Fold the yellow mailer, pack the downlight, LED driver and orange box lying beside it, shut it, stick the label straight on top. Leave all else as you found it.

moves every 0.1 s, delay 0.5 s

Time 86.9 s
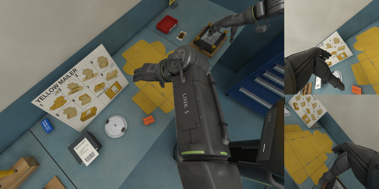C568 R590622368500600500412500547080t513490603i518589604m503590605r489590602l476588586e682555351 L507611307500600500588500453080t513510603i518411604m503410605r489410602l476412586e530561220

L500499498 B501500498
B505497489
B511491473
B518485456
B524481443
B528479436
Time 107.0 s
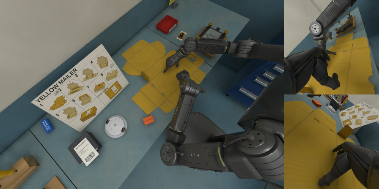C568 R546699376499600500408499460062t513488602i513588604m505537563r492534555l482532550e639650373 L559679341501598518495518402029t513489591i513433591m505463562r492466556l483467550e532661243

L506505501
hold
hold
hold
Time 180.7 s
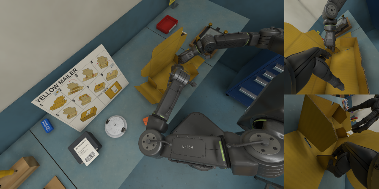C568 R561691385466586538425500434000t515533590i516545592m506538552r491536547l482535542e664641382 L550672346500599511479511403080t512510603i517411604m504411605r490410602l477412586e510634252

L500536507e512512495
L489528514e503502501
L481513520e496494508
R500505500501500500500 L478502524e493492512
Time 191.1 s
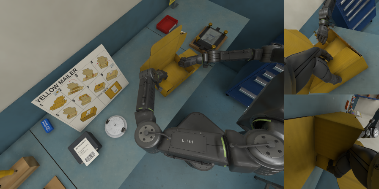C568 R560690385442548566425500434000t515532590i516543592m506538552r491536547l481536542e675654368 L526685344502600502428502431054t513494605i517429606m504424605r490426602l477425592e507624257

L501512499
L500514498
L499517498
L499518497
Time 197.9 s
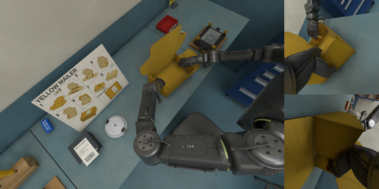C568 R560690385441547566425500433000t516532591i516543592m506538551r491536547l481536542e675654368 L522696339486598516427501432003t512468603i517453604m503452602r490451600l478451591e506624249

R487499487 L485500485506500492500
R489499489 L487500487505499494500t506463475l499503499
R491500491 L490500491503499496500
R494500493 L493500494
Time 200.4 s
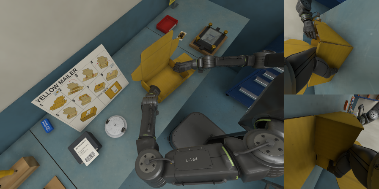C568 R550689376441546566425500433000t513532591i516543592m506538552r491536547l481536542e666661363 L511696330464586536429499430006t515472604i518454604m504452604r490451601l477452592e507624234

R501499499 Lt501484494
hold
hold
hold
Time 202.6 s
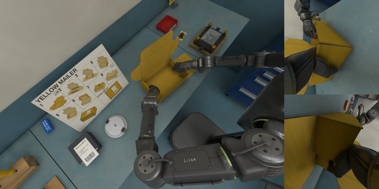C568 R551689376442547566425500434000t513532591i516543592m506538552r491536547l481536542e667661362 L510696330462586535429498429006t515471604i517454604m504451603r490451601l477452592e507624233

R497494496500509500500t500486499i498513500m500498506l500499503 L503506496511505506500t498516500i500484501m500485502r500486501l500484500
R499486498497505498500t500480498i498517499m500499507r500498506l500498504 L503504496t498523500i500480501m500481502r500482501l498480500
R501478501493501496500t499481497i498515499m500500505r500500504l501498505 L502499496505503503500t499527498i500480500m500481501r500485501l499480498
R503468503489497494500t499490499m500501504r500500502 L500487497500501499500t499523497r500487500l500487498
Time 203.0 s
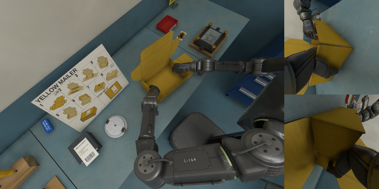C568 R549689375450547573417500444000t513530591i516545592m506538552r491536547l481536542e664667353 L511696330462585536429498430011t515474604i517452604m504450603r490449601l477450592e507624233

R507465506486495493500t499499500r500500502l501500501 L499473499496501496500t499516497
R514470508484494492500t500503499m500500502l500500501 L499460500491500491500t500507498m499498500
R521479511482495492500l500500501 L501456501487500488500t500493502
R526486513481495492500r500500502 L502458503485499485500t501489503
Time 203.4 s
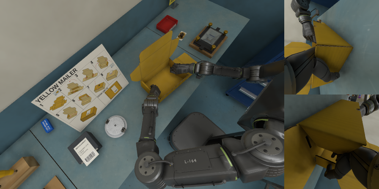C568 R549688373458548577412500453018t513516591i514558592m506536558r491535550l481535545e660671345 L511696330461581543427501432040t513488604i517436605m504435605r490435602l477434592e507624231

R527490515480495492500 L505463507485498485500t500489503
R526493515480496492500 L509473513486493485500
R526496516479496492500 L514483519488489486500
R526499518479497492500e513481517 L517492523489486486500
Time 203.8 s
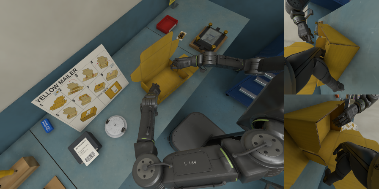C568 R550678375460561568414500449030t512509591i513567591m506537562r491534553l482534548e659665357 L511689329465585540426501433076t512511602i517423605m504422605r490423603l476421590e506620230

R526502519479497492500 L519498524489485486500
R525505520480498492500 L519506525490484487500
R525508520480498492500 L517516524490485488500
R524511521480499491500 L512532517493489492500
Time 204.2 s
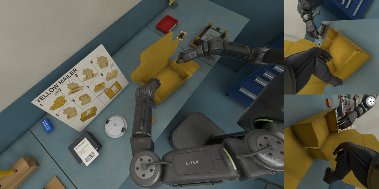C568 R558675379463578550417496445028t513511590i513568591m506536562r491534555l482533549e665657367 L512677331480595524428502430065t512500605i517423605m503422605r490423602l477421590e504615235

R524512522479499491500 L507545510
R524514522479499492500 L503549503e508523514
R524517521480499493500e496490510 L502545500e508521511
R521528518485499494500e495493507 L501534499501500500500e506516508
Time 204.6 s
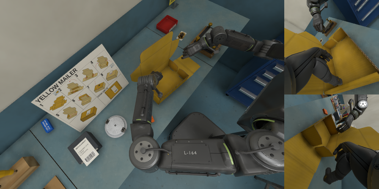C568 R567676385470591529418491444028t513511590i513568591m506536562r491534555l482533549e669651373 L518676338493599509442503419064t512500605i517423605m503422605r490423602l477421590e503615245

R517536514490499496500 L501524500
R511530508 L500518500
L501515499
R502505500500500499500 L501513498t500498500
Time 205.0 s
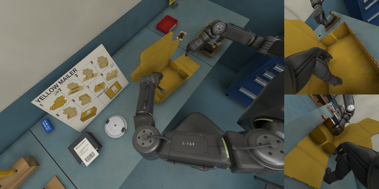C568 R575680391479598506418486445028t513511590i513568591m506536562r491534555l482533549e670648375 L521689343500600502450502413064t512500605i517423605m503422605r490423602l477421590e505622253

L500513497
Lt500495500m501499500
L498501500500500500500m501499501
R499500500 Lt500493501m501499501
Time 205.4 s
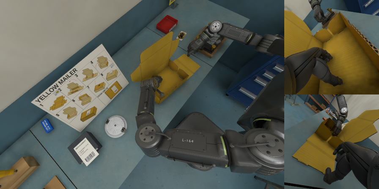C568 R581690396484598491417482447028t513511590i513568591m506536562r491534555l482533549e669647376 L521698344500600503450502413066t513501605i517423605m503422605r490423602l477421590e507626255

Li500500501
Lt500494501
hold
Lt499495500
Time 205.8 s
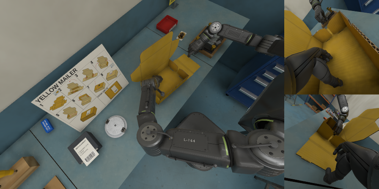C568 R582691397485598491417482447028t513511590i513568591m506536562r491534555l482533549e668647376 L522698344499600502450501413067t513503604i517423605m503423604r490423602l477421590e507626256

L501501498
L501500498
hold
Lm500502501
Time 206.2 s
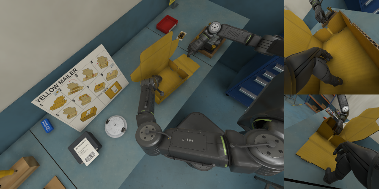C568 R582692397485598491417483447028t513511590i513568591m506536562r491534555l482533549e668647376 L521698344499600502450501413065t513500604i517422606m504422605r490423602l477421590e507626256

R500500499
R498509497499500502500 L500502499t500497501
R496519496498500503500 L500504499t500499501
R496524495498500503500 L500506499m499502500
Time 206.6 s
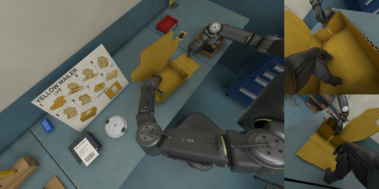C568 R582692397485598491417483447028t513511590i513568591m506536562r491534555l482533549e668647376 L521698344499600502450501413064t512498604i517422606m504421605r490423602l477421590e507626256

R497523497 L500508498
R497518497 L500510498t501500500i500498500
R497513498 L499511498t501494500i500502500m500501500
R496508497 Lt501487500i500506500m500503500
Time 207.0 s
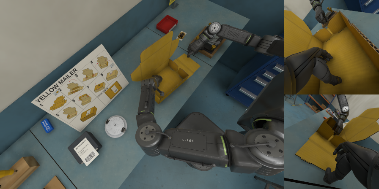C568 R582693396484598490418481447028t513511590i513568591m506536562r491534555l482533549e668648376 L521698344499600502450502413062t512497605i517422606m504421606r490423602l477421590e507626256

R495505496 Lt501482500i500509501m500504500
R494504495 L500511498t501486500i500506500m500503500
R493503495t501500500 L501511499t501491500i500504500
R494502496 Lt500494500i500503500m500501500
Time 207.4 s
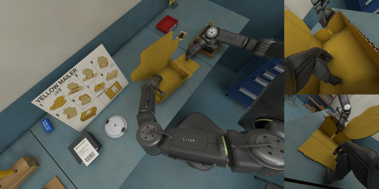C568 R581700395482598488418479447028t513511590i513568591m506536562r491534555l482533549e666651374 L522698345499600502450501413064t512498605i518421606m503423605r490423602l477421590e507626257

R495501496 L502510499t501495500i500502500m500499500
R495499496 Lt501496500
R495495496t502502500 Li501500500
R495489496t502503500 Lt501496501
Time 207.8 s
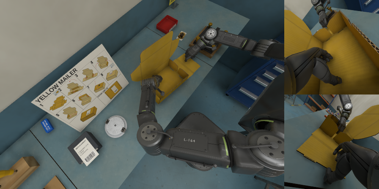C568 R580701394482598489418479447028t512511590i513568591m506536562r491534555l482533549e664651373 L522698345498600502450501413061t512497605i518423606m503424605r490423602l477421590e507626257

R495484495t502504499 Lt501497501i500499500
R494480494t502505498
R492480493t501506498 L500510497i500498500
R490480492t501507497
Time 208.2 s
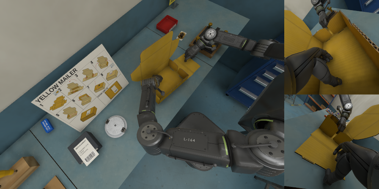C568 R579701394483598489418480447031t512508591i513568591m506536562r491534555l482533549e664652373 L522698345499600502450501413062t512500604i517425605m503425605r490423602l477421590e507626257

R489481490 Li501497500
R488482489t501508497
R487483488t501507497 Lt501496500m500498500
R485485487 L500509497
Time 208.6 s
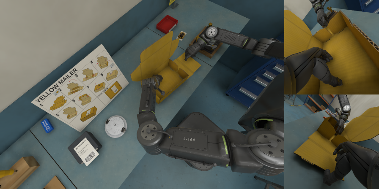C568 R578696393483598489418479447032t513507592i513568591m506536562r491534555l482533549e665651374 L522698345499600502450501413063t512501604i517426605m503424605r490423602l477421590e507626257

R485488486t500505498
R491491492498500502500
R501494501496500505500t500501499 L499508497
R512504511496500506500t500499500
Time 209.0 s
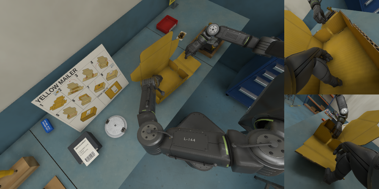C568 R576689392483598490418480447028t513511590i513568591m506536562r491534555l482533549e665649375 L522698345499600502450501413063t511502604i517427605m503424605r490423602l477421590e507627257

R521514518497500505500t500496501
R523527519498500503500t500495502 Lm500501501
R521534517498500503500
R514528512
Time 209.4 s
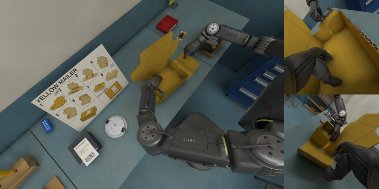C568 R573685388482598489418479447023t513516589i513568591m506536562r491534555l482533549e664649376 L522698345499600502451501413064t512500604i517425605m504422605r490423602l477421590e507626257

R507516506
R503506502
hold
hold
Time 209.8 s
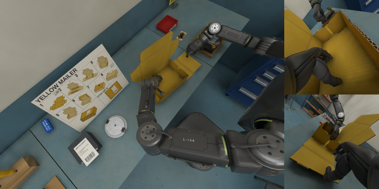C568 R579690394476596485419472448026t514513590i513568591m506536562r491534555l482533549e667650375 L521698345499600502450501413064t512499604i518424605m504422605r490423602l477421590e507626257

hold
hold
R499500499
R498500499
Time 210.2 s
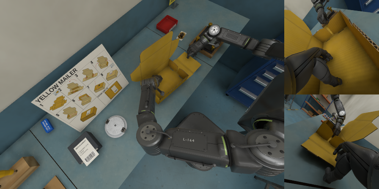C568 R581696396475595484420470448028t513511591i513568591m506536562r491534555l482533549e667651373 L521698345499600502450501413064t512500604i518425605m504422605r490423602l477421590e507626257

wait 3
R499508499499500501500
R498515497
R496516495
R493510493
R487505489501500499500
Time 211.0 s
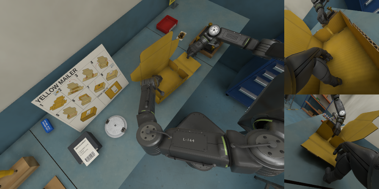C568 R581696396475596484420470448028t513511591i513568591m506536562r491534555l482533549e667651373 L521698345499600502450501413064t512500604i518425605m504422605r490423602l477421590e507626257

R481499485503500497500
R482485485505500492500e496493507
R485469488507500489500e499485514
R486456488
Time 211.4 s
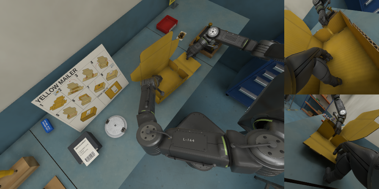C568 R581699395474595483420469448028t513511591i513568591m506536562r491534555l482533549e665653372 L521698345499600502450501413064t512500604i518425605m504422605r490423602l477421590e507626257

R482451484503500495500t499500500
R475451479
R469453474
R464459469
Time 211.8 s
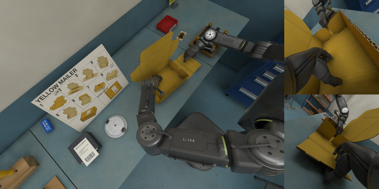C568 R576699391478596485419473448028t513511591i513568591m506536562r491534555l482533549e663653372 L521698345499600502450501413064t512500604i518425605m504422605r490423602l477421590e507626257

R460465466t499500499e470493507
R459475465e468491507
R459484465e467493503
R463491468
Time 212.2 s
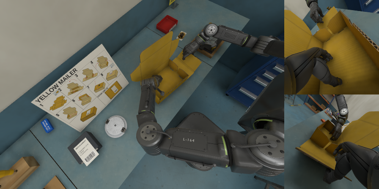C568 R570684386485598491417483447028t513511591i513568591m506536562r491534555l482533549e662648377 L521698345499600502450501413064t512500604i518425605m504422605r490423602l477421590e507626257

R469497473t500500499
R479500482
R492500493
R510498509t501500500
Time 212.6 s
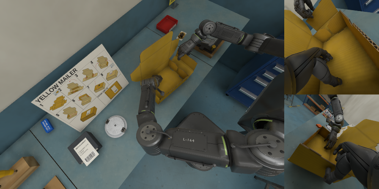C568 R558672376486599491417483446028t513511591i513568591m506536562r491534555l482533549e653646379 L521698345499600502450501413064t512500604i518425605m504422605r490423602l477421590e507626257

R526494522
R536484530
R539475532e537478518
R543477529500502501500e543476517
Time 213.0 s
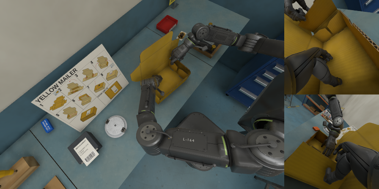C568 R547670366486598490417483446028t512511590i513568591m506536562r491534555l482533549e643645378 L521698345499600502450501413064t512500604i518425605m504422605r490423602l477421590e507626257

R547484526499504501500
R551493523498505502500
R552499522498506502500
R551506523499507502500
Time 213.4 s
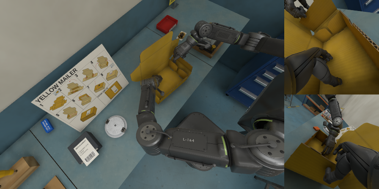C568 R553668371485598490417482447028t513511590i513568591m506536562r491534555l482533549e649644380 L521698345499600502450501413064t512500604i518424605m504422605r490423602l477421590e507626257

R548513525499509502500e550492488
R545520527498511502500
R540524526498511502500
R527519519499508501500
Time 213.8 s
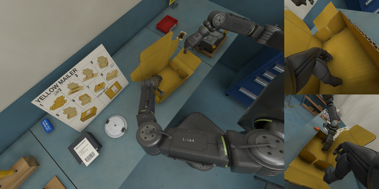C568 R568661381483598490416480450028t513511590i513568591m506536562r491534555l482533549e665637384 L521698345499600502450501413064t512500604i518424605m504422605r490423602l477421590e507626257

R514511510
hold
hold
hold
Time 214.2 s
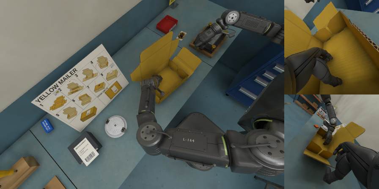C568 R585665389479597490412477459028t513511590i513568591m506536562r491534555l482533549e682634381 L521698345499600502450501413064t512500604i518424605m504422605r490423602l477421590e507626257

hold
Rt500499503i500503504m499500503r500499501
Rt503493510i500509511m499502518r500497510l501498505
Rt501486513i502517513m498519536r499509534l501500522
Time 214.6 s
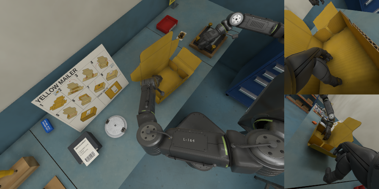C568 R592670394477597491410475465028t513511590i513568591m506536562r491534555l482533549e689633378 L522698345499600502450501413064t512500604i518424605m504422605r490423602l477421590e507626257

Rt499481509i503515508m498546538r498533545l498519539
Rt499486504i505511502m499546525r498555535l493549533
Rt499492500m500536508r499543516l493553515
Rm500517500r500523501l497535499
Rr500512498l500515494
Rt499499500
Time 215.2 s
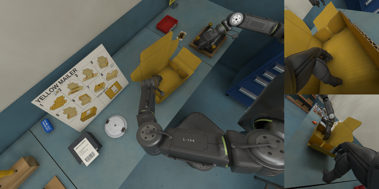C568 R592670394477597491409476465041t515505600i513578602m504538581r491531568l483531556e689633378 L522698345499600502450501413064t512500604i518424605m504422605r490423602l477421590e507626257

R499503500500500501500t499507501i500497501m500497500r500500499l500501500
R500518500499499504500t500509501i500492501m500491500r500494500l500495503
R498535499497497507500t500507501i500491501m500494500l500496503
R489543492495493510500t500512503i499495502r500497500
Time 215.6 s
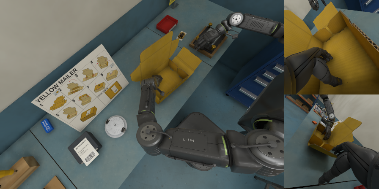C568 R592670394477597491409476465080t513490604i518589604m503587606r489582604l476582589e689633378 L522698345499600502450501413064t512500604i518424605m504422605r490423602l477421590e507626257

R477538485495491512500t500497500i500501500m500498500
R470521479496491511500t500497500i500498500m500496500r500497500l500498501
R468503476497492508500t500496498i500498499r500497500
R469492476497493506500t500500499i500498499
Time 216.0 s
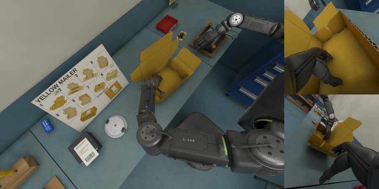C568 R592671394476597491410474465079t512494604i518586605m503586605r489585602l476586587e689633378 L522698345499600502450501413064t512500604i518424605m504422605r490423602l477421590e507626257

R469488476497493505500t500502499
R467489477496491506500t500506501i500496501m500498500
R466493477496489506500t501524500i500487501m500493500
R467496478497489505500t500501500i500501500m500501500
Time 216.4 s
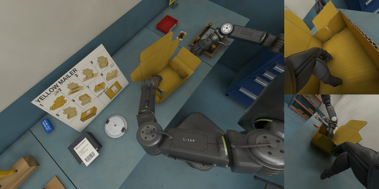C568 R586683390465592483417461459070t513498606i518581606m503581605r489582602l477581589e682644374 L522698345499600502450501413064t512500604i518425605m504422605r490423602l477421590e507626257

R470497480499490503500i500504499e469505502
R475499482m501506500
R480500485500497500500i500505499m500502500
R485502487
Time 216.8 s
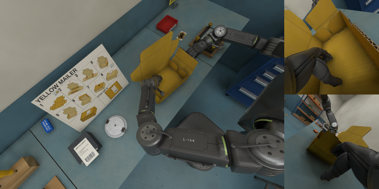C568 R575680382461589476424454454066t513499605i518578605m503578605r490579602l477580590e674649373 L522698345499600502450501413064t512500604i518425605m504422605r490423602l477421590e507626257

R488503489i500503500
R489505490i500504500
R488507490i500504500
R486507488501500499500i500502500
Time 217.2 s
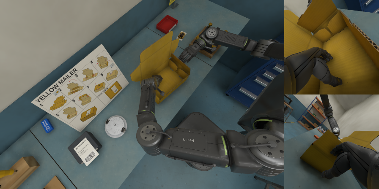C568 R565679375460586469432450446062t513502605i518576605m503579605r490579602l477580590e664652373 L522698345499600502450501413064t512500604i518425605m504422605r490423602l477421590e507626257

R485507487502500497500i500499500m500505501
R484505487505500493500i500498500
R484503486508500490500m500503501
R484502486511500486500
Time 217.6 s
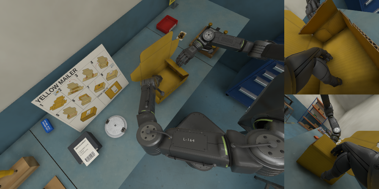C568 R561680371460586469433449446064t513501605i518579605m503576605r490579602l477580590e660653373 L522698345499600502450501413064t512500604i518425605m504423605r490423602l477421590e507626257

R484502487513500483500
R486502490514500482500m501499500
R488502493514500483500
R492504497513500484500m501498500
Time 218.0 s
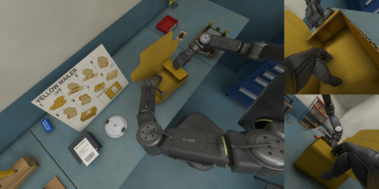C568 R556682368463588470431452445066t513501605i518580605m503580605r490579602l477580590e656654372 L522698345499600502450501413064t512500604i518425605m504422605r490423602l477421590e507626257

R494504498512500486500m500498500
R497504499508500490500i500499500m499500500r500498500l500498501
Rt500508501i500496501m499499500r500495500l500495502
Rt500514501i500493501m499497500
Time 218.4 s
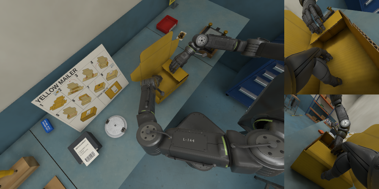C568 R552683363479596483425473440067t513500605i518579605m503581606r490579602l477580590e649650375 L522698345499600502450501413064t512500604i518424605m504422605r490423602l477421590e507626257

R499500500501500499500t500515501
Rt500515500i500494500
Rt499513500i500496500
Rt499509500i500498500m500499500
